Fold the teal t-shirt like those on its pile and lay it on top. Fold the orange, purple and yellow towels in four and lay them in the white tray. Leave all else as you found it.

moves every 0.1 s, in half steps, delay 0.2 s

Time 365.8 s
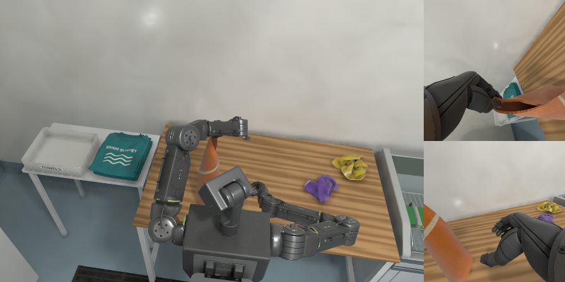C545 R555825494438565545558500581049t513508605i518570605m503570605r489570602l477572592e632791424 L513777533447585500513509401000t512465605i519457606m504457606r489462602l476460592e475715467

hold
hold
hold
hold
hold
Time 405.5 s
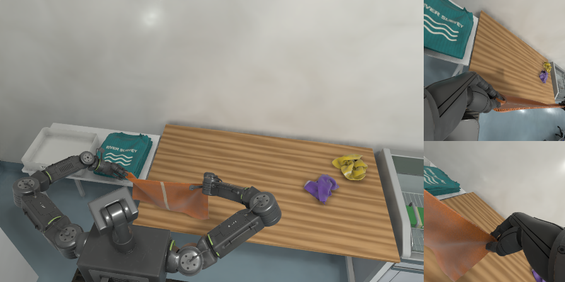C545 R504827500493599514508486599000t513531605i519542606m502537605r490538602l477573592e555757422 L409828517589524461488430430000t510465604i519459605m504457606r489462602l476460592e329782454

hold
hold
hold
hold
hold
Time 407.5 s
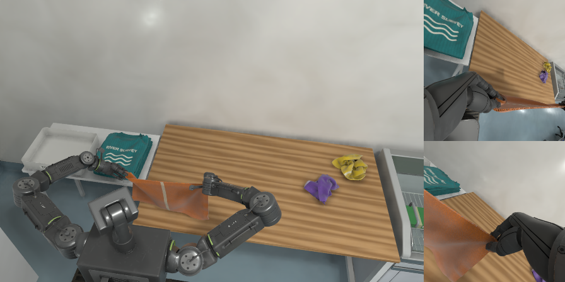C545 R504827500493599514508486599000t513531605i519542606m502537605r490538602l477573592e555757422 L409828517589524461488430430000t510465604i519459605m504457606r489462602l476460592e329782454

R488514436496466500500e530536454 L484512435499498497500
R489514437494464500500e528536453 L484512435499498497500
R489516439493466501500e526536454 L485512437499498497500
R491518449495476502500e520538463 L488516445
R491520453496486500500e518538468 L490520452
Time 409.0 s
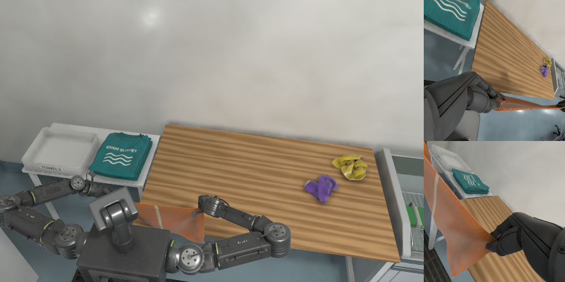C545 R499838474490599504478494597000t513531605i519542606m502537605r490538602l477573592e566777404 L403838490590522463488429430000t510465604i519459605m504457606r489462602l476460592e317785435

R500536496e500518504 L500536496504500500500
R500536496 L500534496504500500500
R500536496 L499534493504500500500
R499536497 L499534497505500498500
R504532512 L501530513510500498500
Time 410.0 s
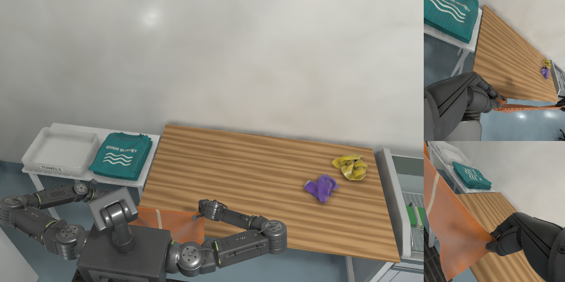C545 R500850478491600502478496598000t513531605i519542606m502537605r490538602l477573592e565781409 L404850494590524465487438423000t510465604i518459605m504457606r489462602l476460592e319790439

R509518551496500498500e480488548 L507520551519498497500e520540519
R508520553496500498500e478486552 L507520551519498497500e521544517
R508522553493500497500 L507524551519498497500e524546516
R508526553491500496500 L509526551517500496500e527548518
R508528553488500497500e471498555 L510530550516500498500e530550517
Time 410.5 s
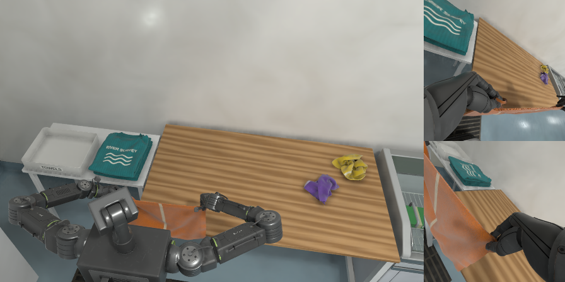C545 R501854489491600498478500598000t513531605i519542606m502537605r490538602l477573592e561780419 L406854505591527468486448416000t510465604i518459605m504457605r489462602l476460592e323797444

R511532552486500496500e470508550 L508532549516500498500e532552516
R509532551486500496500e468510552 L508532549516498498500e535554515
R509532551486500496500 L508530549516498498500e538554514
R509530551486500496500 L508532549516498498500e541554515
R509530551486500496500 L508532549514498497500e547554517
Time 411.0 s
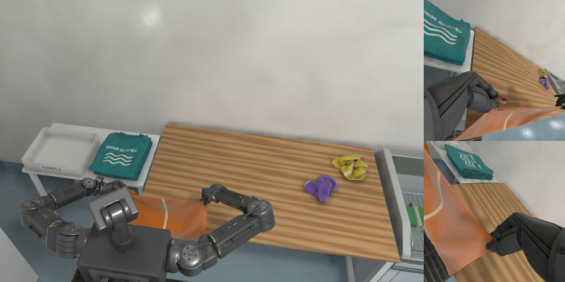C545 R503860500493599489478510597000t513531605i519542606m502537605r490538602l477573592e555780430 L408860516591528471485458410000t510464604i518459605m504457605r489462602l476460592e330808447

R508532549488500497500 L507534546512498496500e551552519
R507532546490500498500 L508534544510500498500e553546518
R508534544493500497500 L506534542509500499500e557542519
R508534542494500498500 L506534542509500499500e560538523
R508536542494502498500 L507536540509498499500e563532526
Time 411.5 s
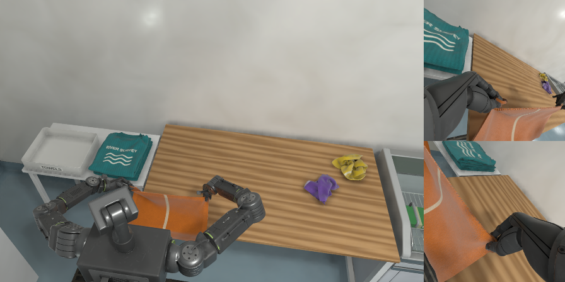C545 R505867510495598479478519596000t513531605i519542606m502537605r490538602l477573592e547782440 L409867526592529474484467407000t510464604i518459605m504457605r489462602l476460592e339819450

R508536542494502498500 L507536540509498499500
R506536542494500498500 L506536542509498499500
R507534540494500498500 L507534540507500499500
R504524528 L506524526
R503512514498500499500
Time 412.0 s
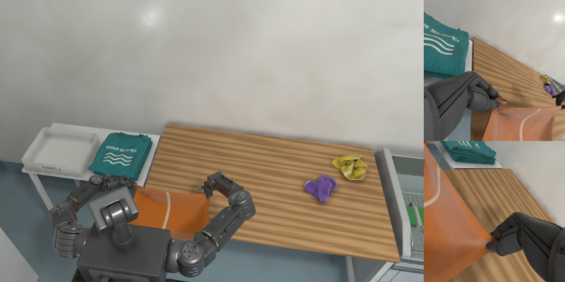C545 R506874519496597474479524595000t513531605i519542606m502537605r490538602l477573592e539789447 L410874535592530476484472405000t510464604i518459605m504457605r489462602l476460592e352826455

L501504503502498501500
hold
hold
hold
hold
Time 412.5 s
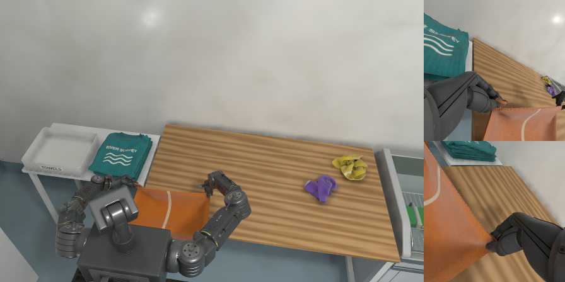C545 R507876522497596473479526594000t513531605i519542606m502537605r490538602l477573592e535793449 L411876538593530477484474405000t510464604i518459605m504457605r489462602l476460592e360827459

R501502498 L501502498
R503502497 L503500497
hold
R503500497
hold
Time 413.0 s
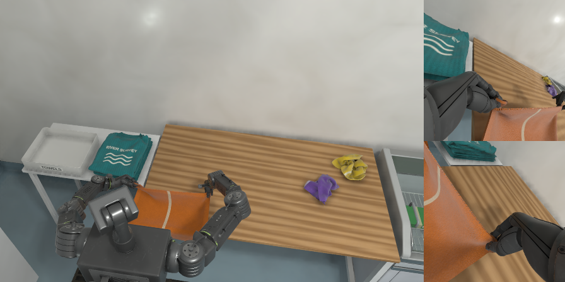C545 R507876522497596473479526594000t513531605i519542606m502537605r490538602l477573592e535793449 L411876538593530477485474405000t510464604i518459605m504457605r489462602l476460592e360827459

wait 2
R500494504 L499496502497500501500
R498488510 L498490506495500502500
R498484514500498500500 L496486509493500501500
R498482516 L495484511491500501500
R499482517 L495482511490500502500
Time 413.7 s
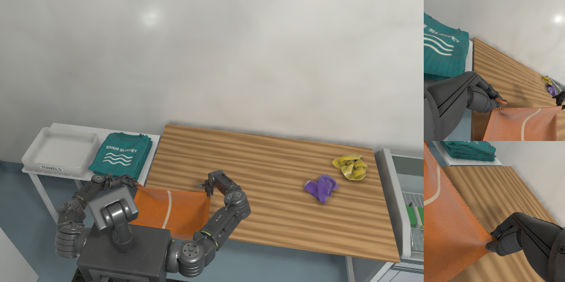C545 R507875523497596473479526594000t513531605i519542606m502537605r490538602l477573592e535793450 L412876538592530476485472405000t510464604i518459605m504457605r489462602l476460592e360826459

R499482519 L496482509490498502500
R499482519502498501500 L495482511490498502500
R498482516 L496484509491498501500
L497488507493500501500
hold
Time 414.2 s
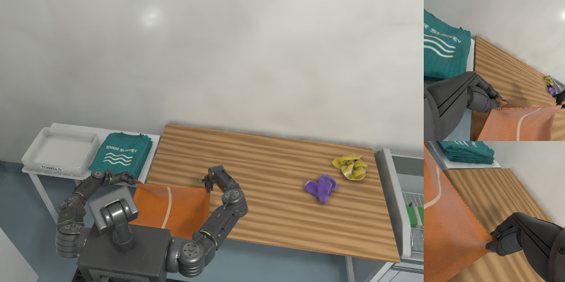C545 R507872527497596473478526594000t513531605i519542606m502537605r490538602l477573592e532793451 L411872541592529475486466407000t510464604i518459605m504457605r489462602l476460592e360823462

R500498500
hold
hold
hold
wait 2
R500484480504500500500 L497484481496500500500
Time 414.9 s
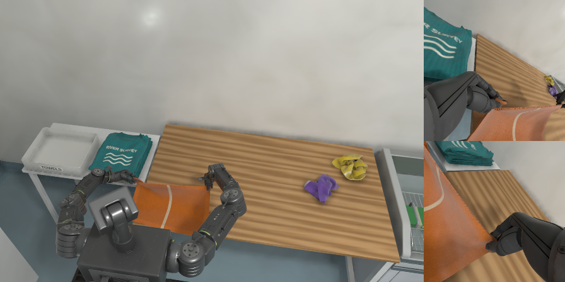C545 R507870529497596473478525594000t513531605i519542606m502537605r490538602l477573592e531793452 L410871542592529474486463408000t510464604i518459605m504457605r489462602l476460592e361822463

R498466462510500502500 L498468464491500501500
R498450447516500504500e564438460 L495456450488500504500
R498446438517500505500e568438450 L494450441486500503500
R496444436517500505500 L494450441484500502500
R496446438517500505500 L495450444484500502500e434456477
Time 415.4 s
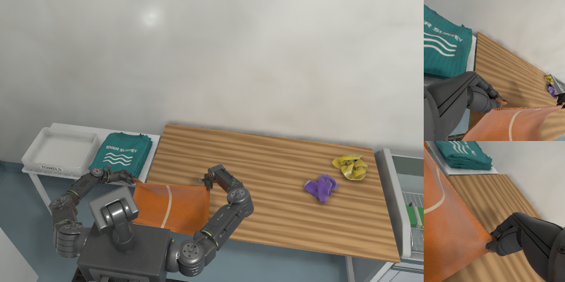C545 R507865524496598479477520595000t513531605i519542606m502537605r490538602l477573592e537788448 L410866538592529473487458410000t510464604i518459605m504457605r489462602l476460592e352820460

R496446438517500505500 L496450446484502502500
R498448438517500505500 L494450446484502502500
R496446438517498507500 L495452444484502502500
R498448438517498507500 L495452444484500502500
R499456441513500505500 L496460442486500503500
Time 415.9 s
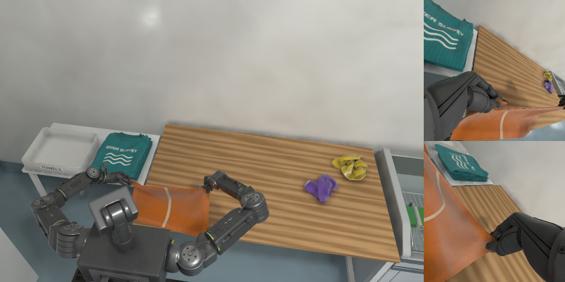C545 R506854513494599492477507597000t513531605i519542606m502537605r490538602l477573592e550777437 L409856527592527470487449415000t510464604i518460605m504457606r489462602l476460592e338812454

R500464444 L497466445488500502500
R502472444504500502500t504534482 L499474445491502501500
R502474444504500502500 L501476446491502501500
R502476444 L502478444491502501500
R503476445 L502476444493502501500
